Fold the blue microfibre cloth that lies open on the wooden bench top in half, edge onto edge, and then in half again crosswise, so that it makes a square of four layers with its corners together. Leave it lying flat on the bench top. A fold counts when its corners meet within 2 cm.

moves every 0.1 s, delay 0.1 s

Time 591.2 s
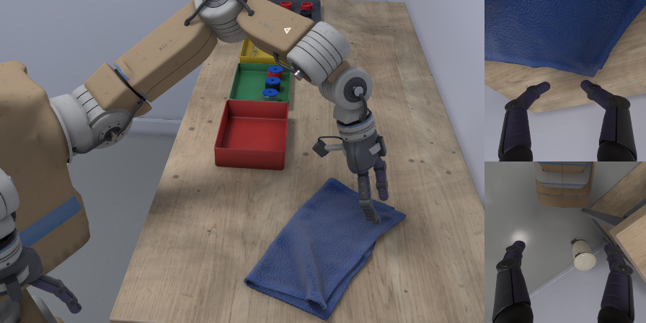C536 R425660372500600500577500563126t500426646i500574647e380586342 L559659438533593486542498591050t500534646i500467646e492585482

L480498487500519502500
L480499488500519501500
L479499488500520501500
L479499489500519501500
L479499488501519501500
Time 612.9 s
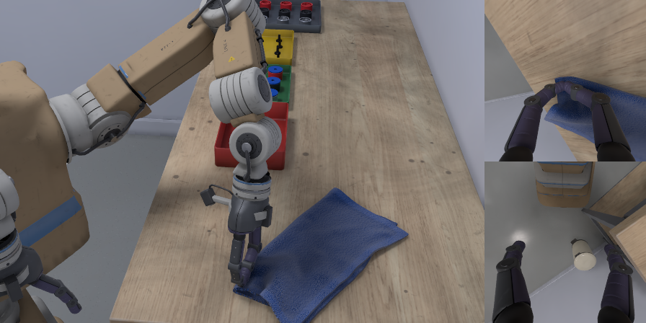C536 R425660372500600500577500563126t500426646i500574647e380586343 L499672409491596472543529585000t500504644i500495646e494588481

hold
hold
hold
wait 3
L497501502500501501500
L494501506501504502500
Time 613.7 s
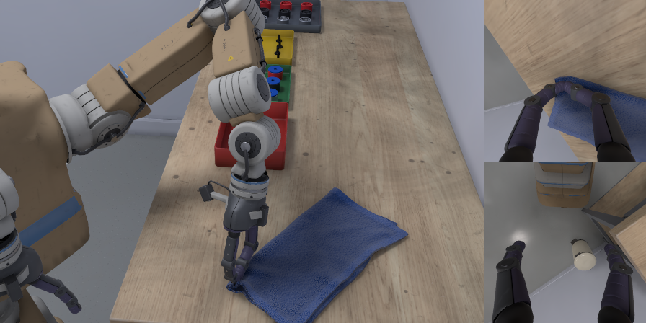C536 R425660371500600500577500563126t500426646i500574647e380586343 L498672410488596473548529583000t500504644i500495646e494588481

L490501511501506502500
L487501514502509503500
L486500515502510504500
L486500516502511504500
L487500517502511503500
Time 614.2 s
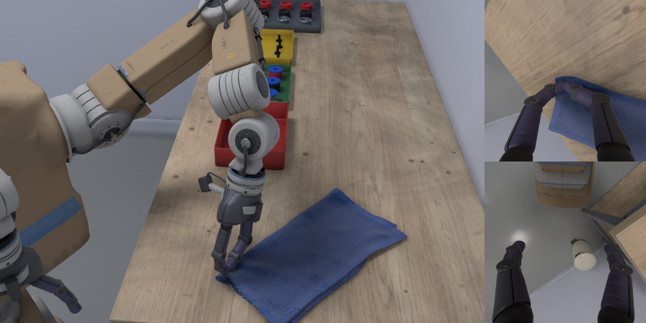C536 R425660372500600500577500563126t500426646i500574647e380586343 L493672415481595477556530577000t500504644i500495646e494589484

L488500518503511503500
L489500519503511503500
L491500519503510503500
L492500520503510503500
L493500520503511502500
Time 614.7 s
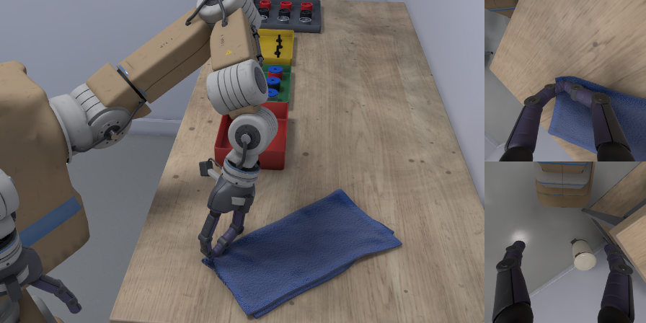C536 R425660371500600500577500563126t500426646i500574647e380586343 L488672424472595485569531566000t500504644i500495646e493589487

L494499520502511502500
L495499520502510502500
L496500520502509502500
L497500517502508501500
L498499514502507501500
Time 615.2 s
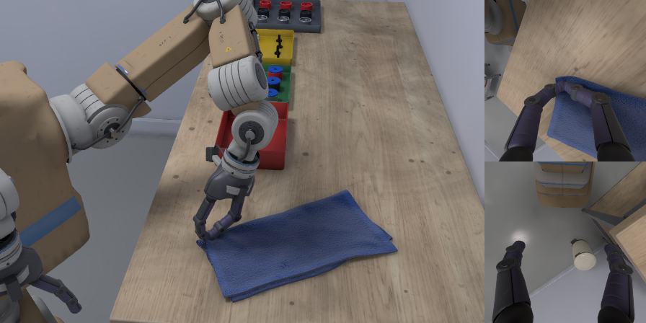C536 R425660372500600500577500563126t500426646i500574647e380586343 L485672435466594494579532553000t500504644i500495646e491589490

hold
hold
hold
L498495501t500474483i500541468
L499490501t500486491i500526482
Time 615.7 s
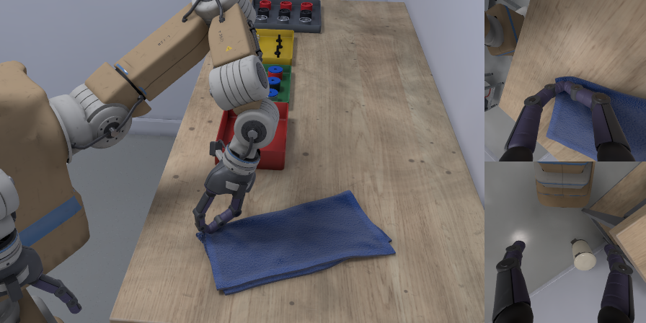C536 R425660371500600500577500563126t500426646i500574647e380586343 L485672438465594498581532549000t500504644i500495646e490588490

L503483500499501499500t500507500i500498497
L509477498498502498500t500519502i500482501
L520475496497503495500i500480502
L531476495495505492500i500484502
L538482494494506491500t500504500
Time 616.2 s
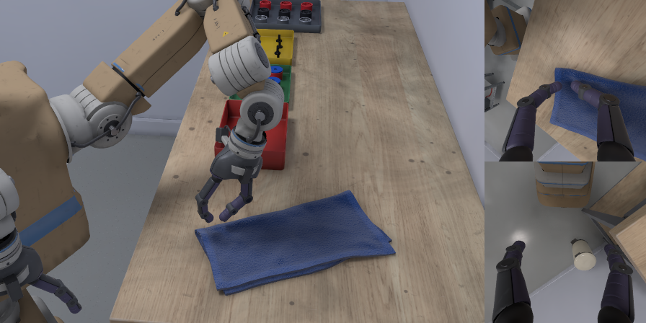C536 R425660372500600500577500563126t500426646i500574647e380586342 L490663438468595496584530545021t500520646i500483646e487583490

L541488493494506491500
L543492493494506492500
L543494493494506491500
L543496494495506491500
L544498494494506491500
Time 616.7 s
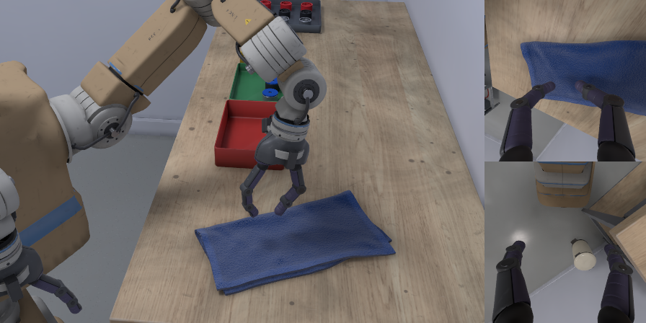C536 R425660371500600500577500563126t500426646i500574647e380586343 L513657434482598488592521533032t500524646i500476646e486578483

L544499493494505491500
L544500493494505492500
L544501493495505492500
L543503493495505491500
L544505493494505491500
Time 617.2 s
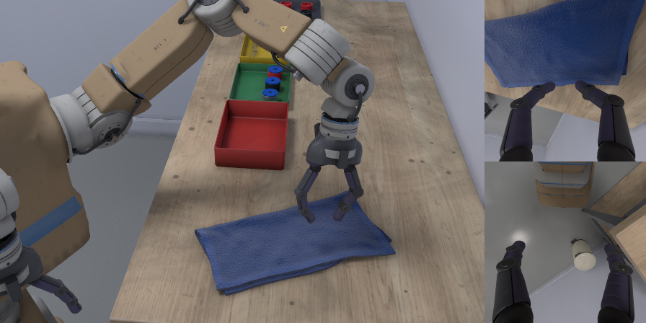C536 R425660372500600500577500563126t500426646i500574647e380586342 L537657430493598480597511521032t500524646i500476646e491580473

L541506495494504492500
L533505496496503494500
L523504497497502495500
L511502498
L503500500499500498500
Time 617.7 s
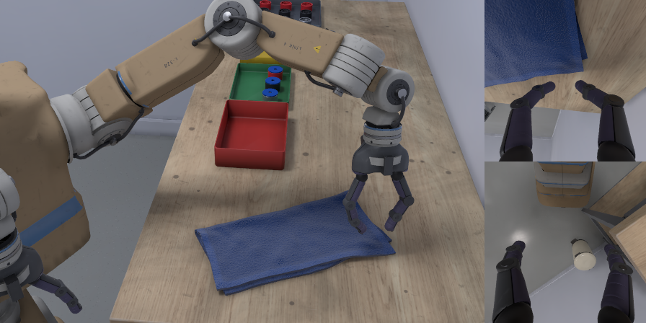C536 R425660371500600500577500563126t500426646i500574647e380586342 L558660427503596472599501513032t500524646i500476646e497587465

hold
hold
L498508499501496500500i500501500
L498517497502493500500t500494499i500508498
L498519497502493500500t500499500i500501500
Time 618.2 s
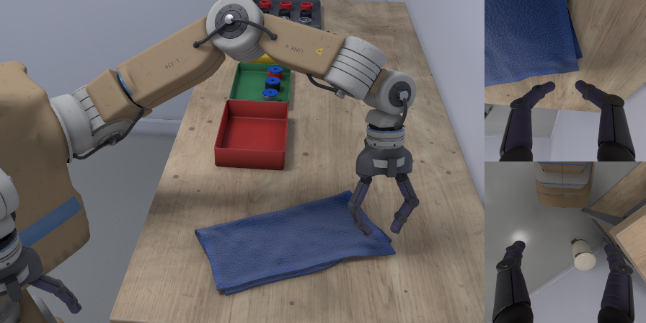C536 R425660371500600500577500563126t500426646i500574647e380586342 L559662427504596472599500515032t500524646i500476646e498588466

L498515498501493500500t500492498i500511497
L498508499t500502501i500498501
L498501500t500502501
L498498500500500500500
hold
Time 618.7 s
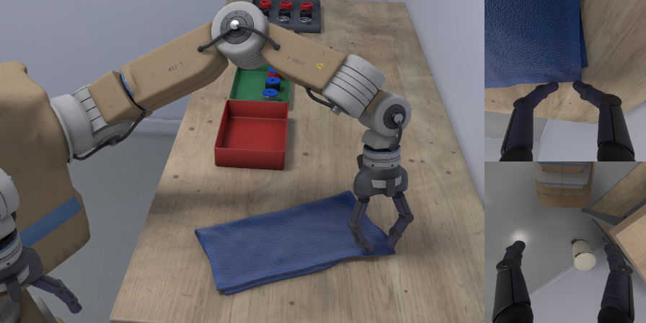C536 R425660372500600500577500563126t500426646i500574647e380586342 L559670426506596475597500524024t500521646i500480646e499591466

hold
L498499501
L498501501
L498503501
L498504501
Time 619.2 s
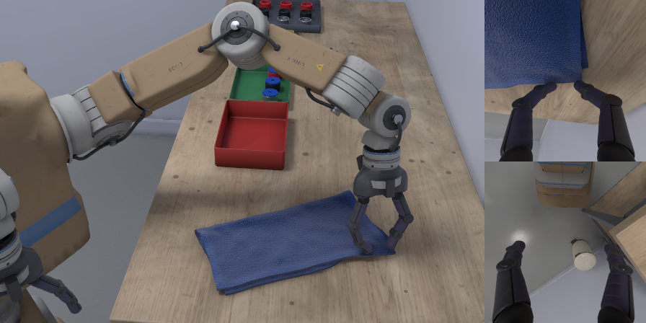C536 R425660371500600500577500563126t500426646i500574647e380586342 L559670426506597475597500524027t500522646i500478646e499591466

L498504500
L498504500
L498504500
L498504501
L498498501t500501500
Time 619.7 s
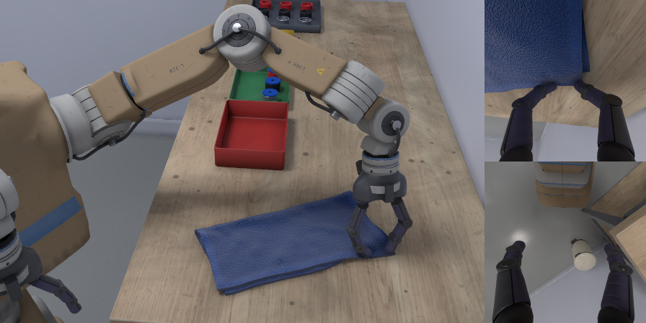C536 R425660372500600500577500563126t500426646i500574647e380586342 L559673426507596474597500524027t500522646i500479646e500593467

Li500499501
Li500498501
hold
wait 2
Lt500495500i500504500
L498499500
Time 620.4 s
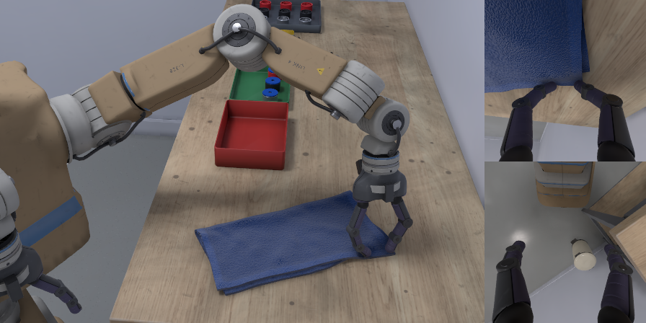C536 R425660371500600500577500563126t500426646i500574647e380586342 L559672426506597475597500524027t500522646i500478646e500593467

L498500500t500495500i500505500
Lt500495500i500505500
Lt500495500i500505500
L499500500t500495500i500505500
Lt500495500i500505500
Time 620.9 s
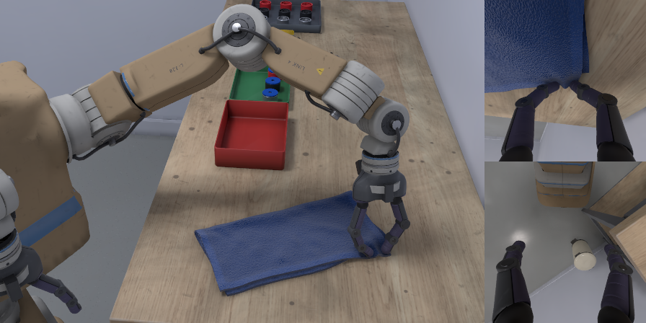C536 R425660371500600500577500563126t500426646i500574647e380586342 L559672426506596474597500524014t500515646i500484647e500593467

Lt500495500i500505500
Lt500495500i500505500
Lt500495500i500505500
Lt500495500i500505500
Lt500494500i500501500
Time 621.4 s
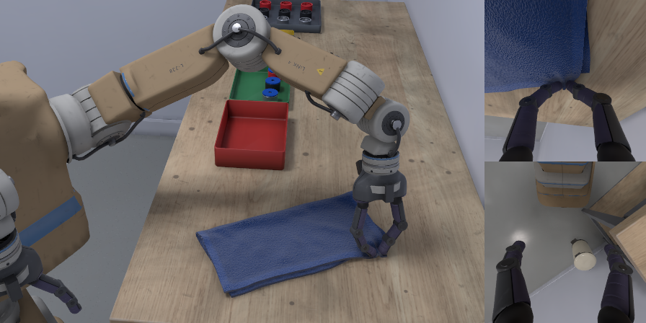C536 R425660371500600500577500563126t500426646i500574647e380586343 L559672426506596474597500524004t500508646i500488647e500593466

Lt500493497i500510496
Lt500481489i500528485
Lt500471480i500543471
Lt500468478i500546466
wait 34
L497493501501499501500
L496488502502499501500
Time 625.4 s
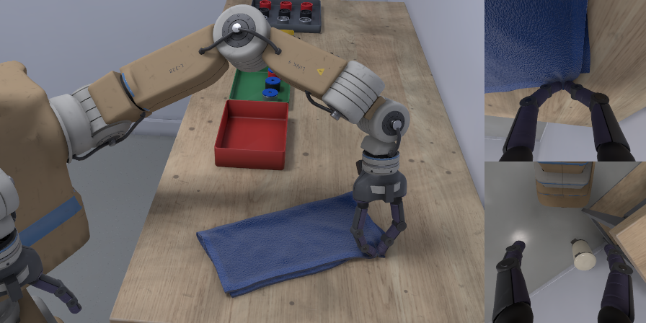C536 R425660372500600500577500563126t500426646i500574647e380586343 L559672426506597475597500524000t500505646i500489647e500593466

L495482504502499501500
L493476505502498502500
L492475507503497502500
L491476507504497502500
L490479510506496502500
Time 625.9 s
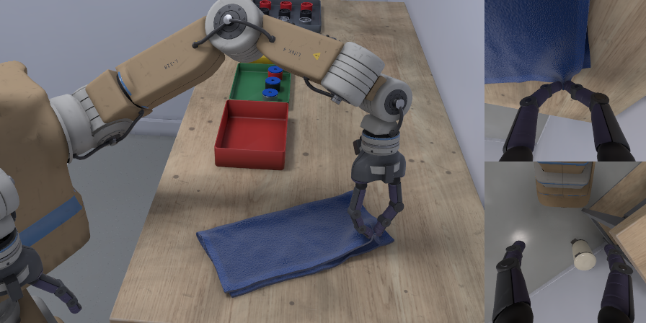C536 R425660372500600500577500563126t500426646i500574647e380586342 L556662429504598479596502528000t500505646i500489647e497587464

L489482512507495503500
L490488514506495502500
L493495514505495502500
L496498510
hold
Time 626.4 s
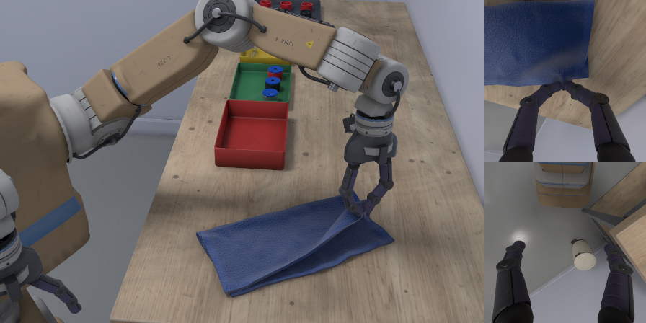C536 R425660372500600500577500563126t500426646i500574647e380586342 L553657435501599489593503536000t500505646i500489646e494582461

L497498501501500500500i500545467
hold
L498499500
hold
L497497501
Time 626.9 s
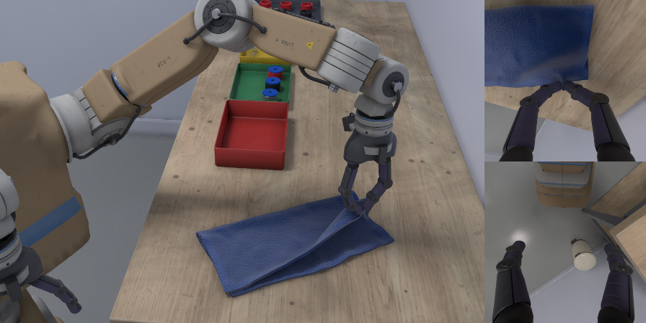C536 R425660371500600500577500563126t500426646i500574647e380586342 L552657436501599490593503536000t500505646i500489646e494582461

L493493504498500500500
L488489508497500499500
L484486512496500499500
L481485514495500499500
L481486515496500500500
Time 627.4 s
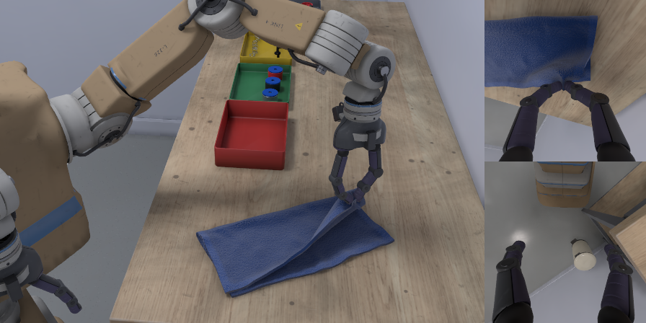C536 R425660372500600500577500563126t500426646i500574647e380586342 L548652439502599485593504536000t500505646i500489646e491579468

L481488515497500500500
L483491513498500501500
L486493511498500501500
L491496507
hold
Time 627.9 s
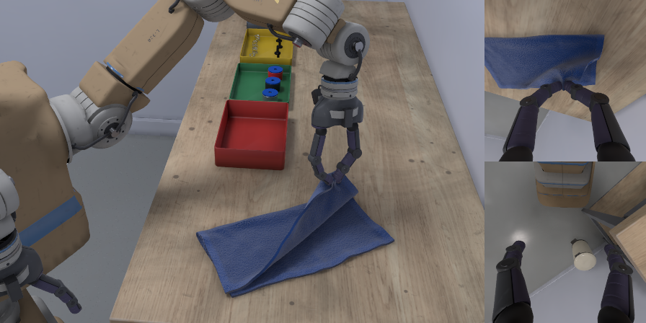C536 R425660371500600500577500563126t500426646i500574647e380586342 L540648446502598479593506536000t500505646i500489646e484576482

hold
hold
hold
L497495501
L495491502
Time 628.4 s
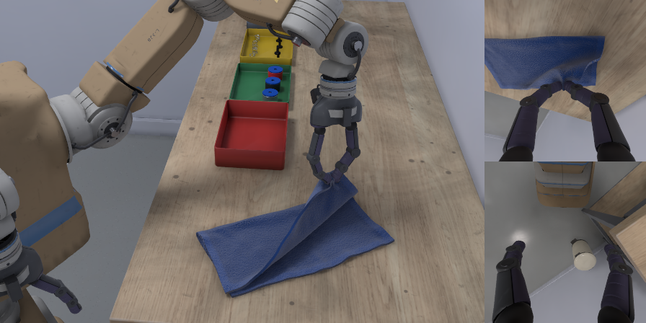C536 R425660371500600500577500563126t500426646i500574647e380586342 L539648446501598480593506536000t500505646i500489647e484576483

L494489502499500500500
L494488502
L494489502499500500500
L495491502
L496494501
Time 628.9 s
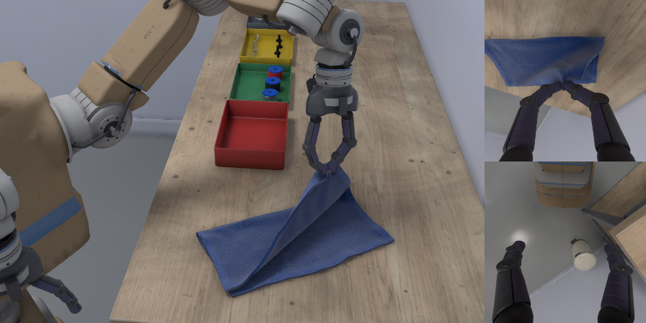C536 R425660371500600500577500563126t500426646i500574647e380586342 L537643447501598478593507536000t500505646i500489646e482574484

hold
hold
hold
hold
L498499503499500499500
L497499506
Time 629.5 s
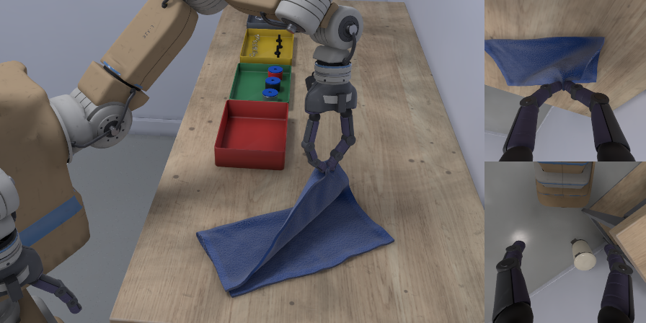C536 R425660371500600500577500563126t500426646i500574647e380586342 L537642447502598478593507536000t500505646i500489646e481574484

L497499508
L497500508
L497500508
L497499507
hold
